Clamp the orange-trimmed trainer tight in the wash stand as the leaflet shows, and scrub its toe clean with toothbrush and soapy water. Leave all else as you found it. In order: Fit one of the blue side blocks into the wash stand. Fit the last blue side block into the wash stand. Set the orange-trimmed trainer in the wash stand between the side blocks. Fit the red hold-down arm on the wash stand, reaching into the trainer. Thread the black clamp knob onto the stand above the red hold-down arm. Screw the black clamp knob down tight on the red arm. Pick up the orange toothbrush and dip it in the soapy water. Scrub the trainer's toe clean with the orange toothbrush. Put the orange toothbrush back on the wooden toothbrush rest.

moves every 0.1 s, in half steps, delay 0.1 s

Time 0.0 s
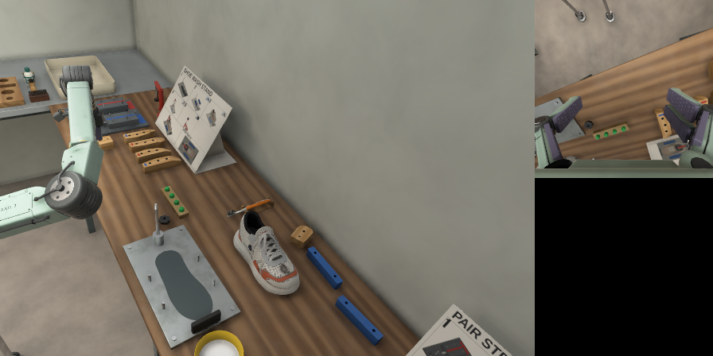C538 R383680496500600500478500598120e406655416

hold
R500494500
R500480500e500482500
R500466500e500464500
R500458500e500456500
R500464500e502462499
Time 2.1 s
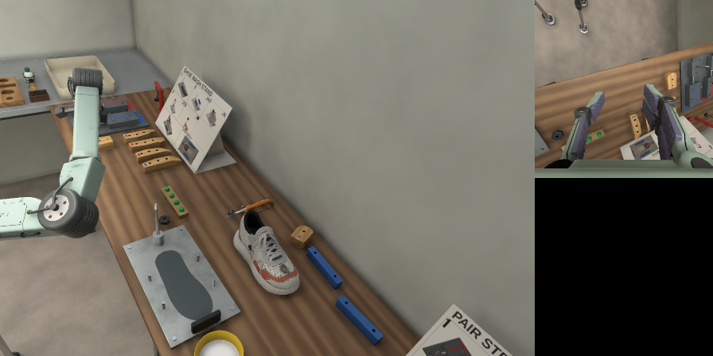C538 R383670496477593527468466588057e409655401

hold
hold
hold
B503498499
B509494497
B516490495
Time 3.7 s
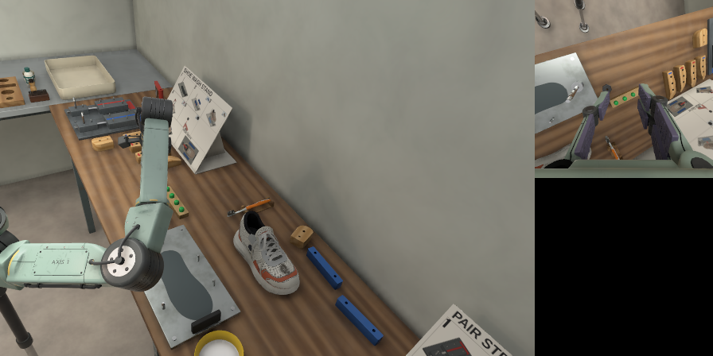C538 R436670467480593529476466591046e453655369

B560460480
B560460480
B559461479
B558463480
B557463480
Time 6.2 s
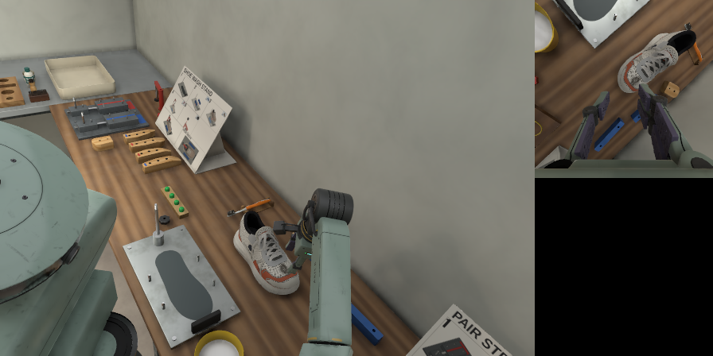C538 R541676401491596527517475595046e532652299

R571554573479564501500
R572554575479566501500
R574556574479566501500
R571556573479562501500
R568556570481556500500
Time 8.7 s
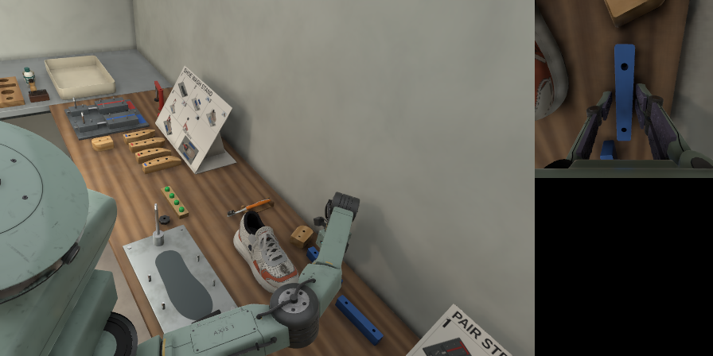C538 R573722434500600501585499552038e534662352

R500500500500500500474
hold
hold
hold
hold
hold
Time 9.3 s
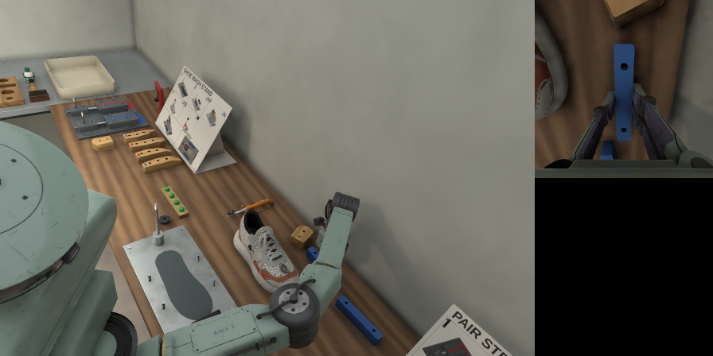C538 R573722434501600501585499552024e534662352

hold
hold
hold
hold
R500474500
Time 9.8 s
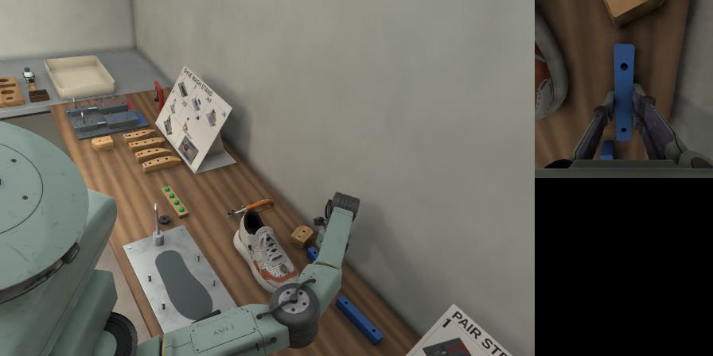C538 R573722434501600501585499552023e534662352

R498446501
R490416497
R480400490
R465394478
R447396469
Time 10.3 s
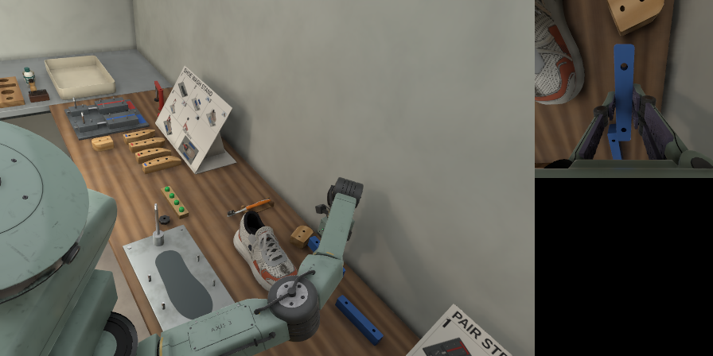C538 R571706433501600501585499552023e533655351

R421422455
R400458443499498503500
R389486436
R387498435e504492420
R381500437e506508432
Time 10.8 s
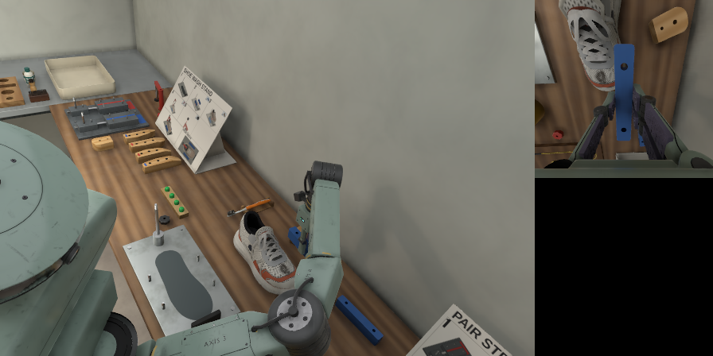C538 R549689421502600501585498553023e532642333

R381500442499498503500
R377500449
R373500457498498505500e500502477
R372502466e508516497
R372502472499498503500e503504509
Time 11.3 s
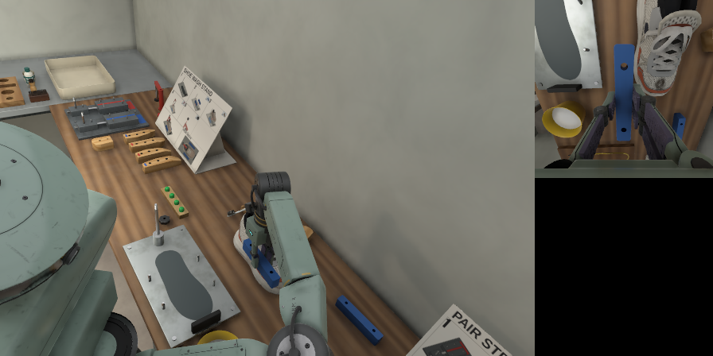C538 R516689407501600501584499554023e532641318

R368500480e496486525
R366500487499498503500e500500551
R368500492e500504568
R372504495e499510585
R372512495e492504594
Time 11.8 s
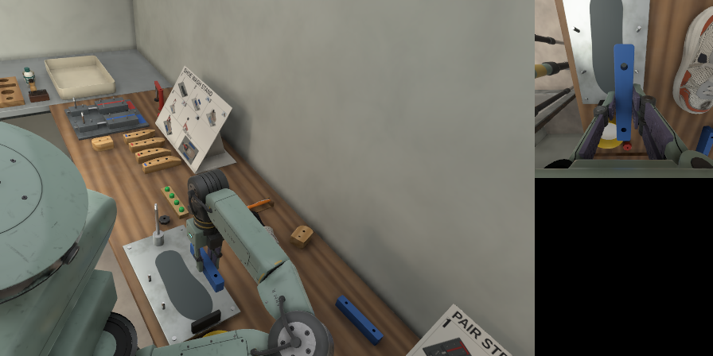C538 R482689402501600500583499555023e532641328

R382526496501498502500e491518598
R408550498e491526585
R438568498e495526559
R461570498e498520537
R478560499
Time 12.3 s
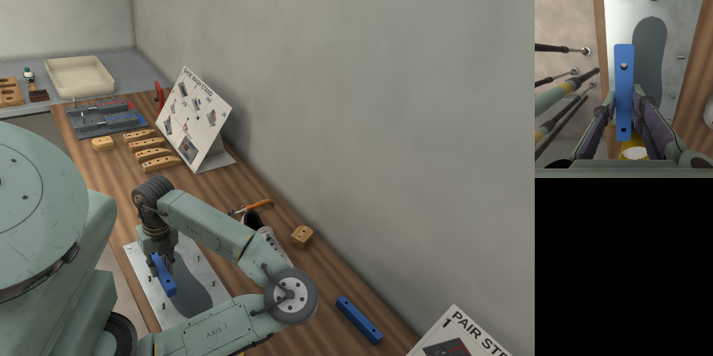C538 R455699401501600500583499556023e529644350

R492548501
R498536501
R499518498
hold
hold
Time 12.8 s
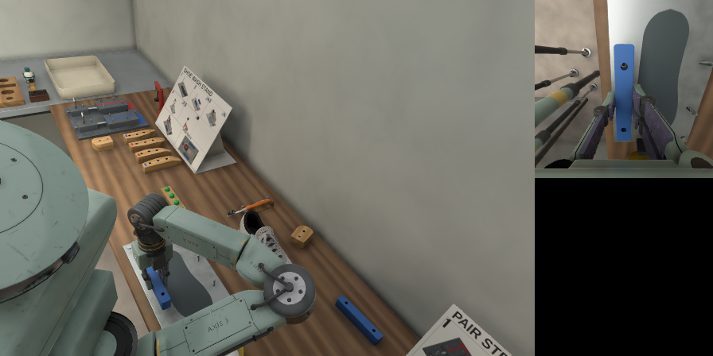C538 R453711401500600500583500556023e530648354

hold
R501502502
R499506503498500501500
R498510501
R498512501
R500510500
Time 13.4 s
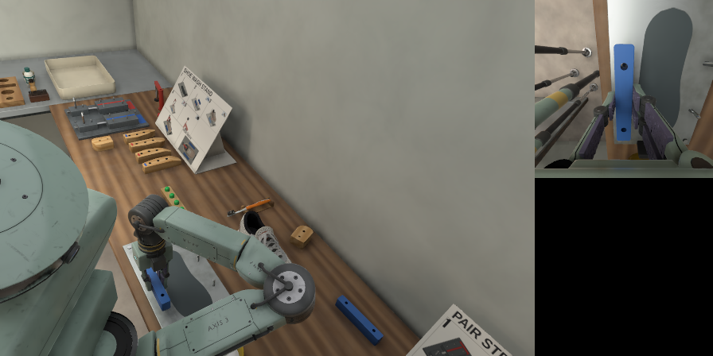C538 R452712401500600499583501556023e530648354

R500510500
R500512500
R500512500
R500510500
R500510500
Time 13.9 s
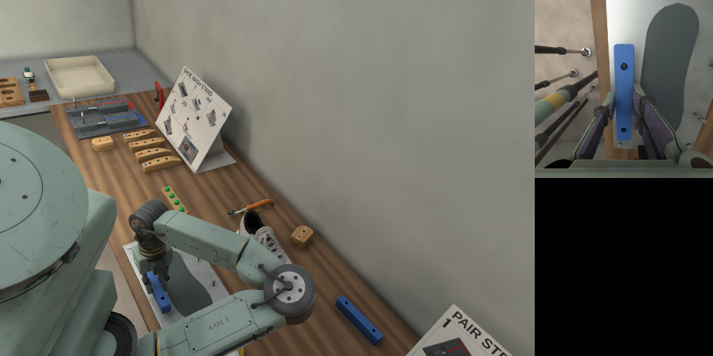C538 R452716401500600499583501556023e530650355

R500510500
R500510500
R500510500
R500512500
R500510500
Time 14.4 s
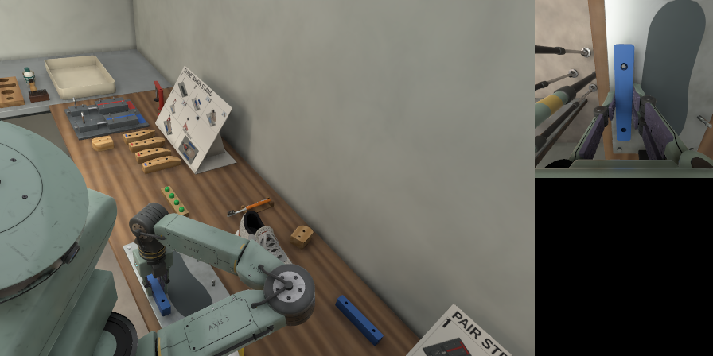C538 R452719401500600499583501556023e530651355

R500508500
hold
R500500500
hold
hold
hold
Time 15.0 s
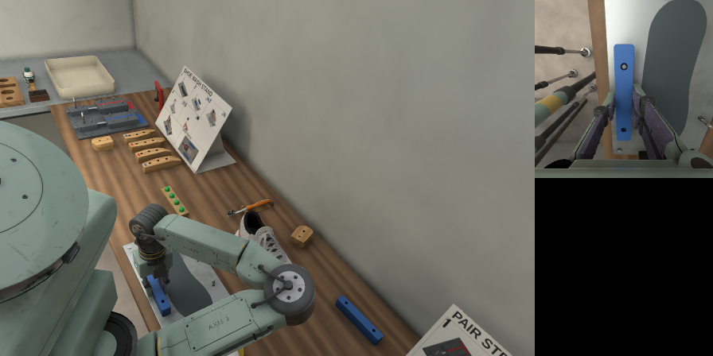C538 R452719401500600500583501556023e530651355

hold
hold
R499500503500500500517
hold
hold
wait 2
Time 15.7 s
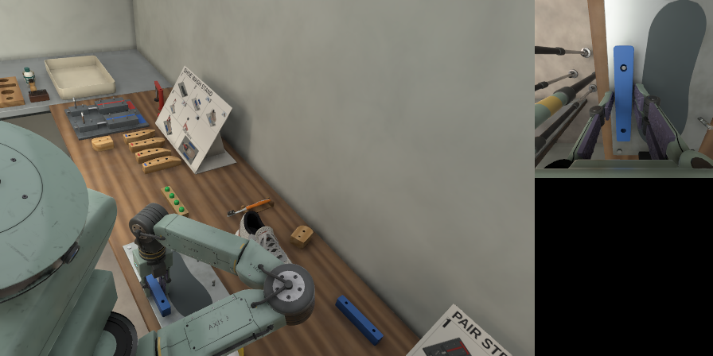C538 R452719401500600500583501556036e530651355

hold
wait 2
R499474498
R502446499500500500506
R508426499
R521418499
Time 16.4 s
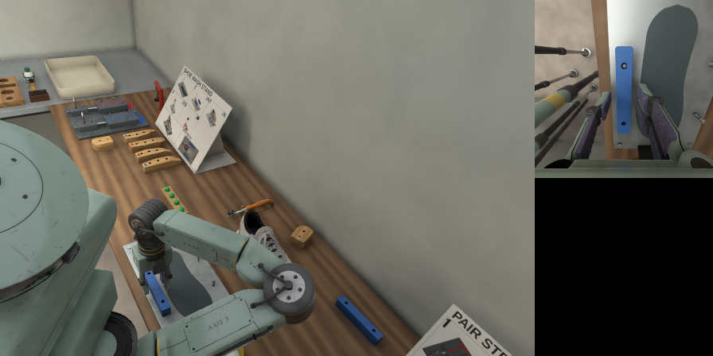C538 R452713401500600500583500556041e530648354

R558426497
R597444494498498501500
R622470492e534542408
R632492491500498500500
R635500492499498498500e514520400
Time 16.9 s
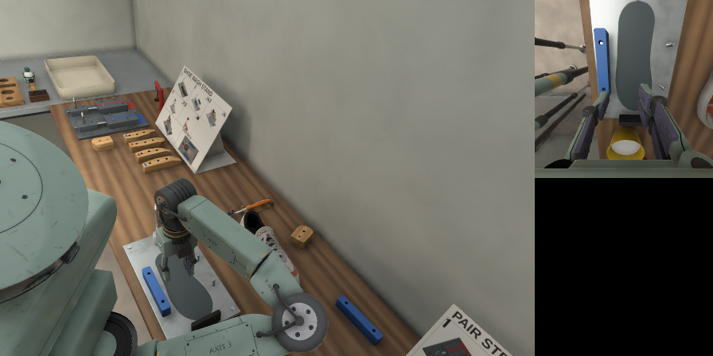C538 R471697400499600500582501557046e534649337

R634502490499498498500e502502406
R636500489499498498500e497500417
R637502491499498498500e491492431
R637500491499498498500e492496446
R637500491
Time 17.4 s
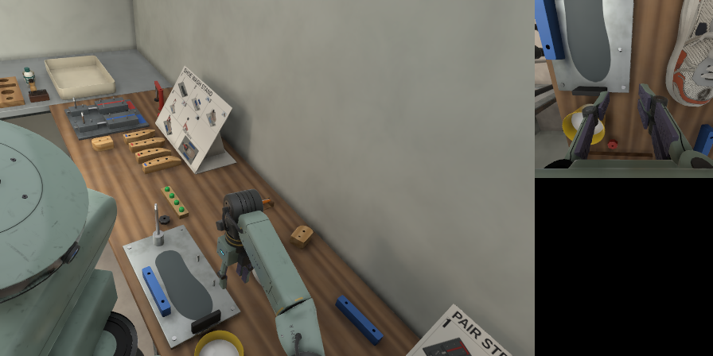C538 R507697397498600500581502558046e535653313

R636502489499498498500e492492471
R637502491e490482478
R638500491501498497500
R638500491501498497500
R637502491501498497500
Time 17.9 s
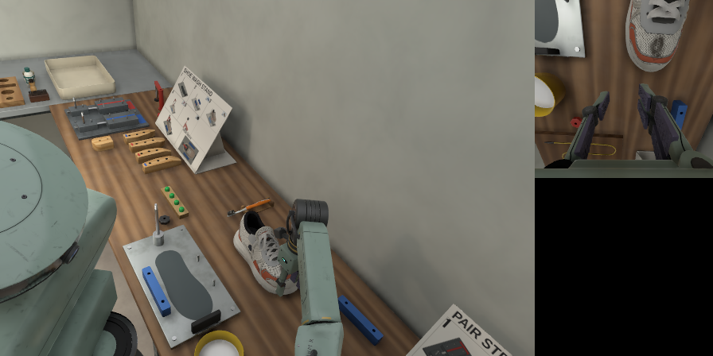C538 R539696395498600499580502559046e534652307

R635502492501498496500
R637506491499498496500
R630510491499498498500
R609524492501498497500
R585536494501498496500
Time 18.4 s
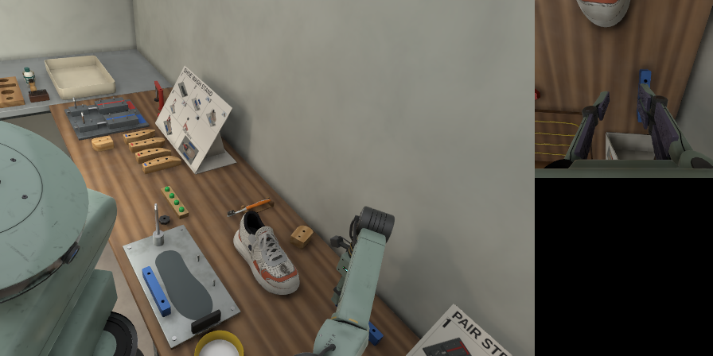C538 R575697392498600499579502561046e536655315

R556534498
R535528498
R516516499
hold
hold
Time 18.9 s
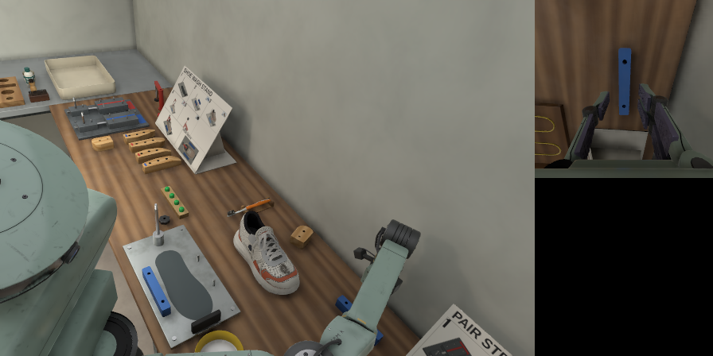C538 R592704391499600500579501562046e538659321

R501518502499500498492
R501538502
R500550500500502500500
R500550500
R500548500
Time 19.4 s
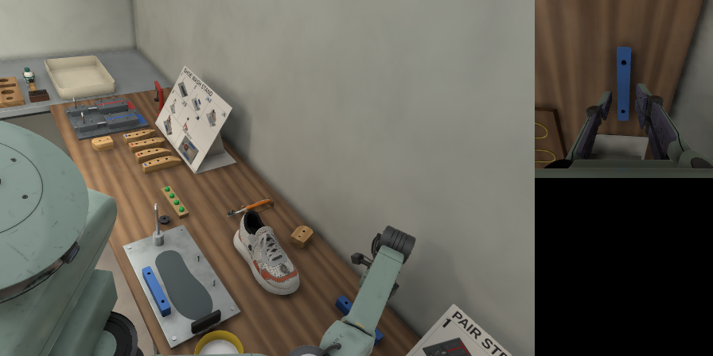C538 R592711391500600499579500561038e538662320

R498544501
R500534500
R500524500
R500514500
hold
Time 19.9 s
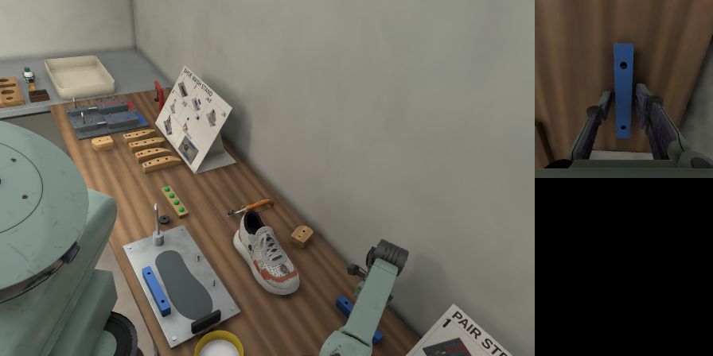C538 R592721391500600500579500561038e539667319

hold
R500498500500500500474
hold
R501500502
hold
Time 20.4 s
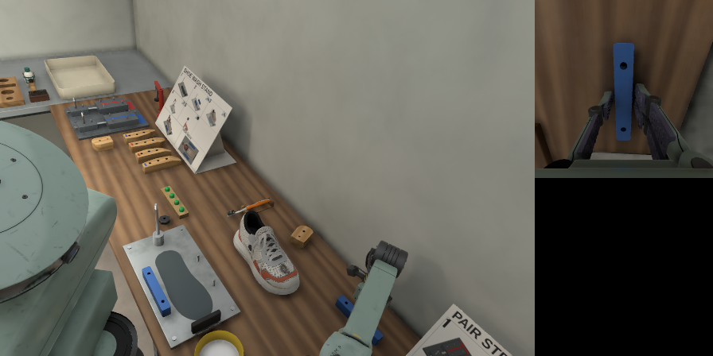C538 R592722391500600500579500561031e539668319

hold
hold
hold
hold
hold
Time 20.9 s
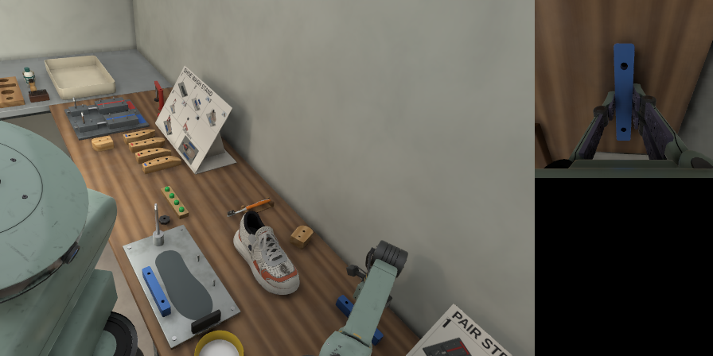C538 R592722391500600500579500561023e539668319

hold
R498478501
R497450499
R487424500
R473412501
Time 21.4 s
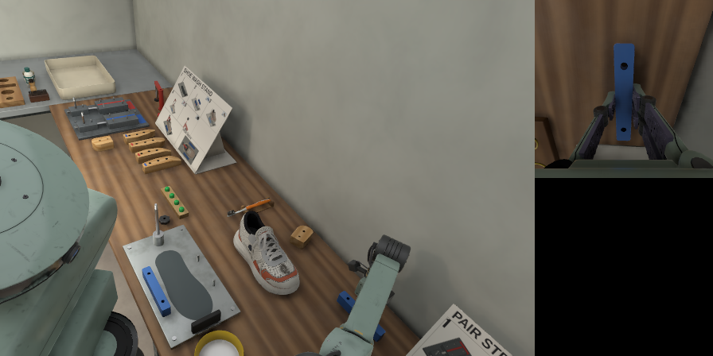C538 R592715391500600500579500561023e539665319

R448412501
R423422499
R398450499500502500500
R384482500
R375498500499502503500
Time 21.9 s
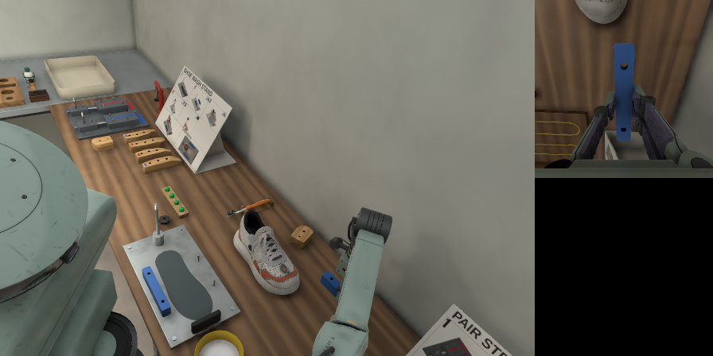C538 R572697392502600500580498561023e536654312

R372500504
R376500509501502504500e496498482
R376500515501504504500
R377500523
R380500533499502503500
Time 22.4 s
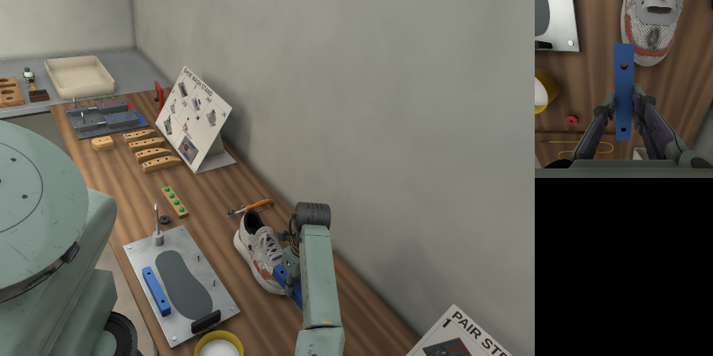C538 R539696394501600500581499559023e534652305

R383500542501502502500
R386500550501502502500
R386500556501502502500
R390502561501502502500
R390502563501502502500e497492596
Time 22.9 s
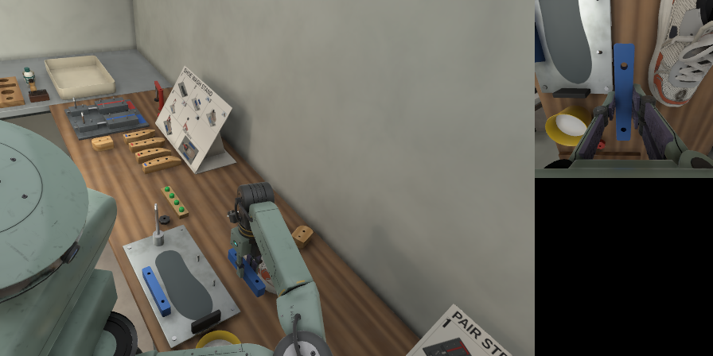C538 R508697407501600500582499557023e534645319

R396504561501502502500e499516602
R410520552e497520590
R431538540e494514568
R456546526e496514544
R475548513e501518523
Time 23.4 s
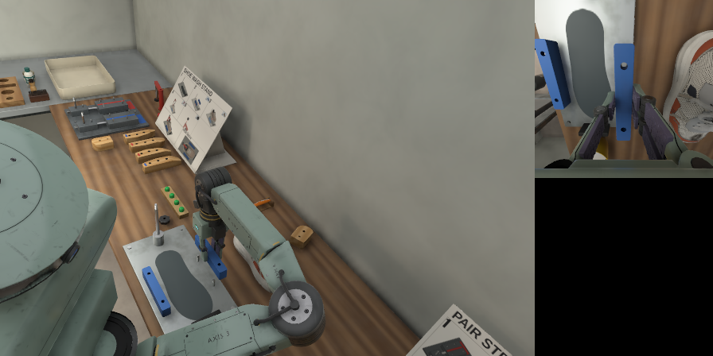C538 R485702420500600499582500557023e532646343

R491542505e505518509
R498532501e505516502
R500516500
R500504500
hold
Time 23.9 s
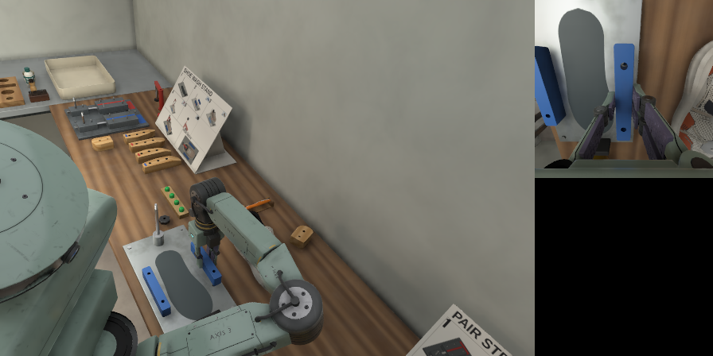C538 R483711422500600500582500557023e533651346

hold
R500502500
R500506500500502500500
R501510502
R501512502
R500510500
R500510500
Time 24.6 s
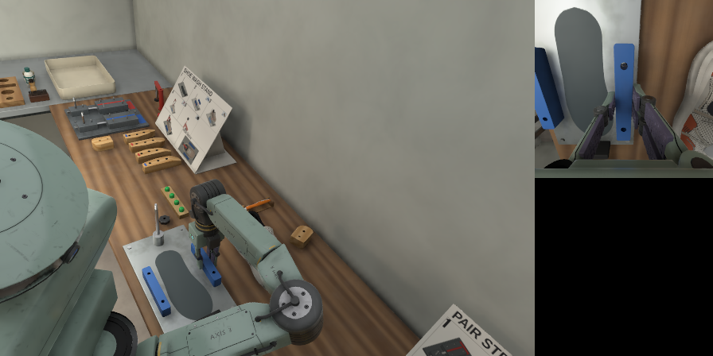C538 R483713422500600500583500556023e533651347

R498512501
R498512501
R500512500
R501512502
R501510502
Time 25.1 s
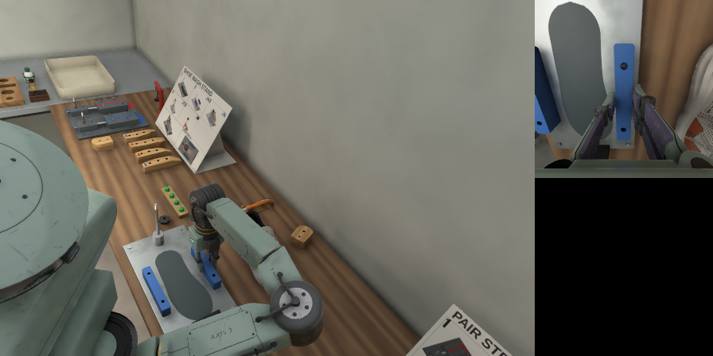C538 R483716422500600500583500556023e533652347

R498510501
R498510501
R498512501
R501508502
R501504502
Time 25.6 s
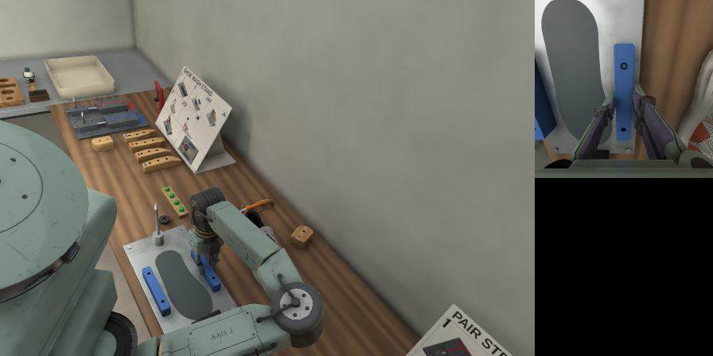C538 R483719422500600500583500556023e534654347

hold
hold
R500502500500500500517
hold
hold
hold
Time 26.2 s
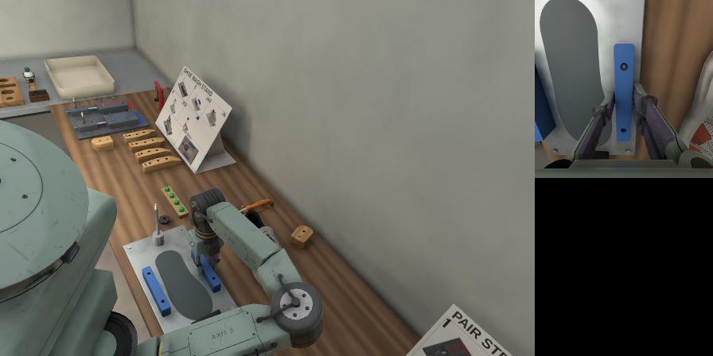C538 R483719422500600500583500556031e534654347

hold
hold
R500498500
hold
hold
hold
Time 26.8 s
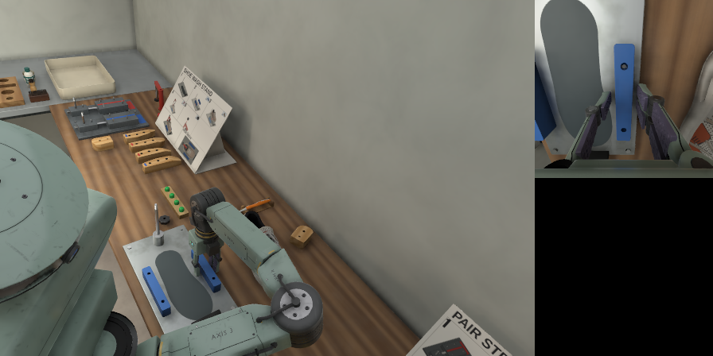C538 R483719422500600500583500556040e534654347

R500478500
R500454500
R502434499
R505424502500500500540
R514408510500500500540
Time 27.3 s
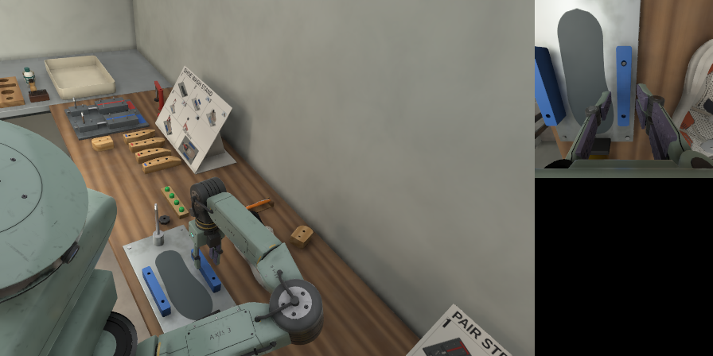C538 R483708422500600500583500556040e533650346

R527404516500500500540
R545408527500500500540
R563424536500500500540
R574458544500502500540
R585486551499502498540
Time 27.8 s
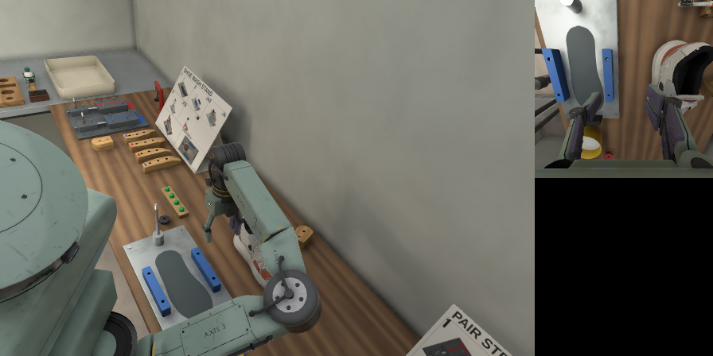C538 R495685428500600500583500556076e530642346

R590502552499500498540
R588506552
R577506546502502499500
R564506537
R547506526
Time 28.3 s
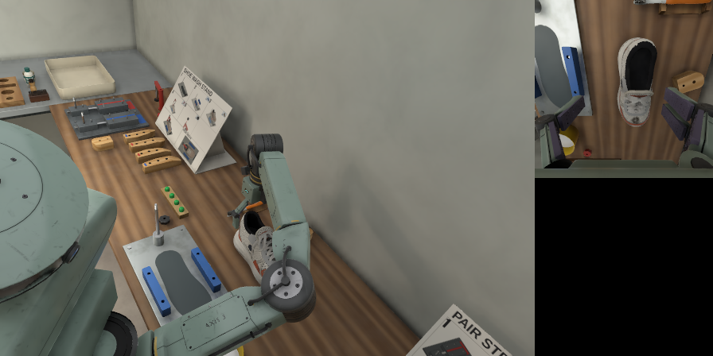C538 R515685440499600500584501555115e529644353

R532506519
R516504509
hold
hold
hold
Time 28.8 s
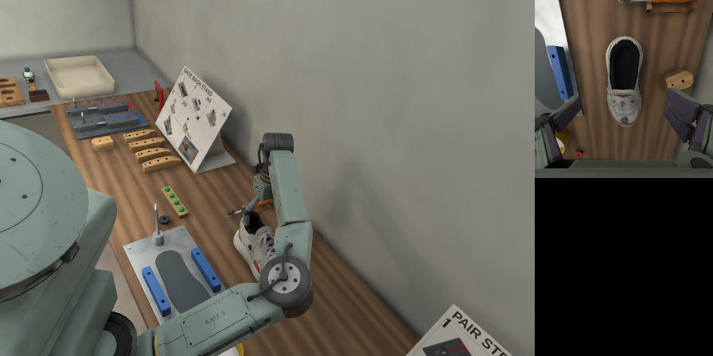C538 R522686444500600501584500555120e528645356

R506522492
R511546483499500498500
R514564478
R512568481
R507564485
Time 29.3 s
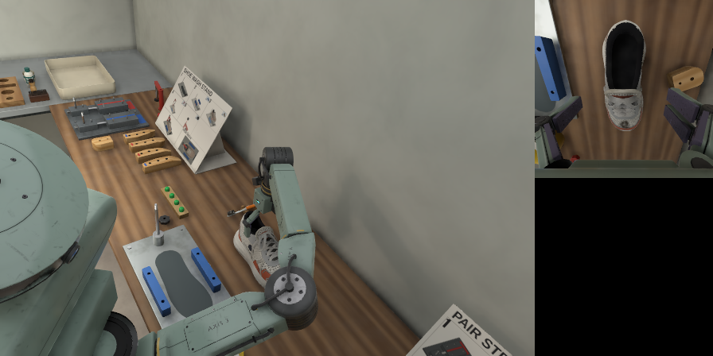C538 R524694441501600500584499555120e531649352

R504556492
R503552497
R501550497
R499544498
R500534500
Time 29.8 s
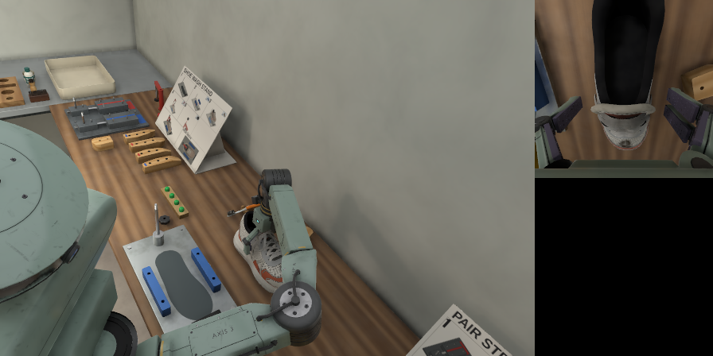C538 R525711439501600500584499555120e534656349

R500518500
R500506500
hold
R500500500500500500460
R501500502500500500460
R500500500500500500460
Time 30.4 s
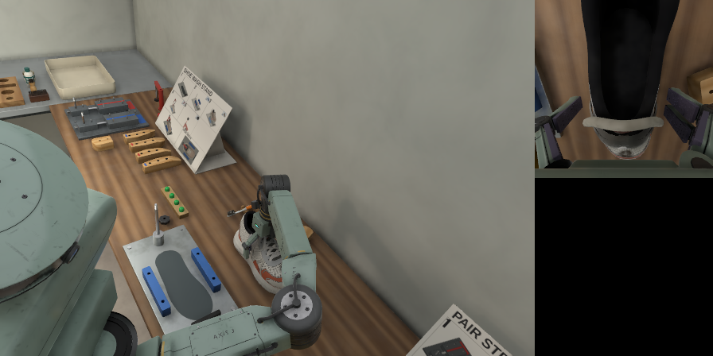C538 R525714439501600500584499555120e534658349

R500500500500500500460
R500500500500500500461
hold
hold
hold
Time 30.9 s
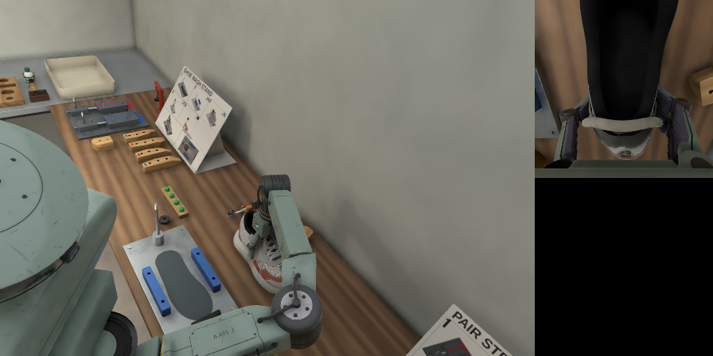C538 R525714439501600500584499555085e534658349

hold
hold
hold
hold
R500474500
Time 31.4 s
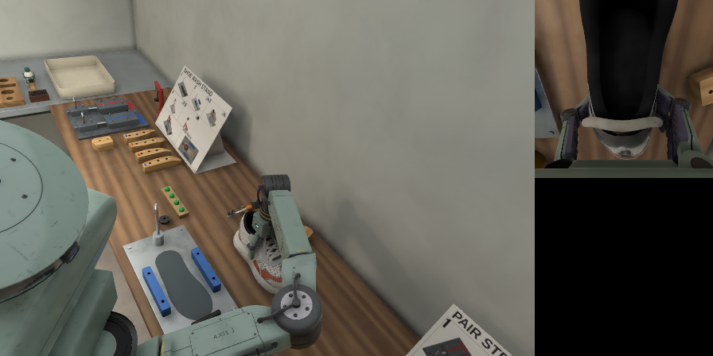C538 R525714439501600500584499555084e534658349

R497446499
R484420495
R468406486
R442414473
R420436464e493468486
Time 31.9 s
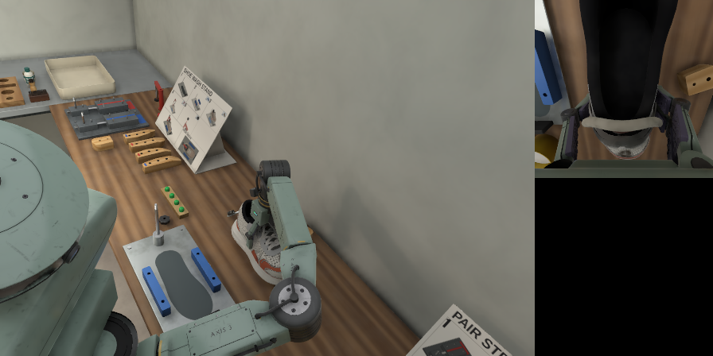C538 R522700438501600500584499555084e532651348

R405466458498498501500
R400486456
R395494453
R398496455
R398496455
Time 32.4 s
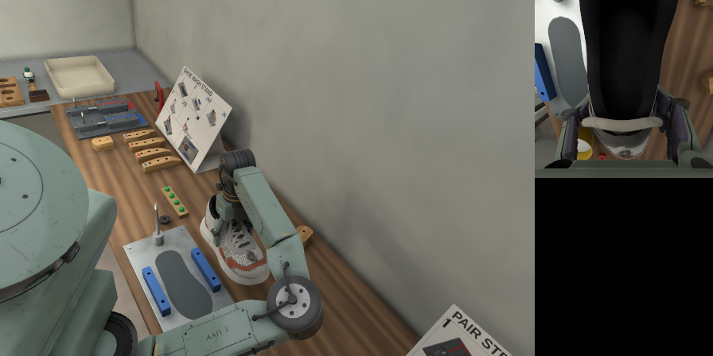C538 R497691427501600500583499555084e531644344

R395496453
R400498456e494500521
R408502460e500518532
R435522471e501520527
R463542483
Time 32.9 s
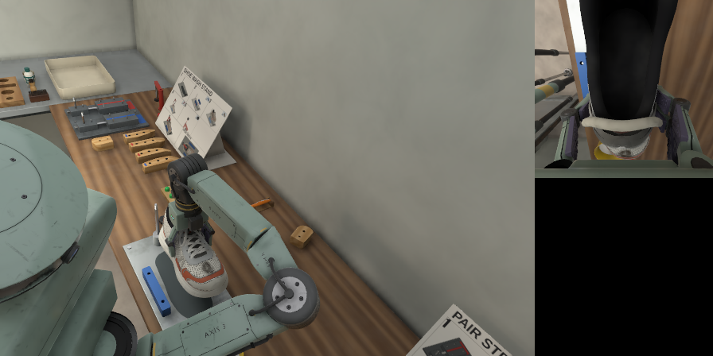C538 R473690416501600500583499555084e529642348

R485546493
R496534499
R500516500
R500504500
hold
